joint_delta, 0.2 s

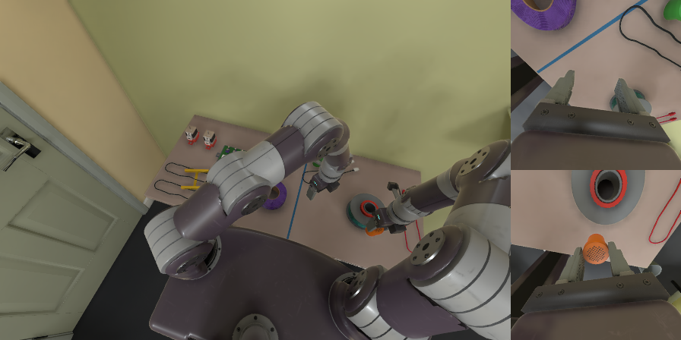R joints 23 17 58 92 0 14 134, 339 -310 140, -1 0 -100, 38 -92 0, 45. L joints -39 61 4 86 0 29 -93, 418 -100 131, 0 0 -100, 75 -66 0, 75. Torso joints 836. Base. Camera 4 19 895, 48 15 -86, 30 -95 0

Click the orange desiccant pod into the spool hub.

R467570444413502573536488 B500500500
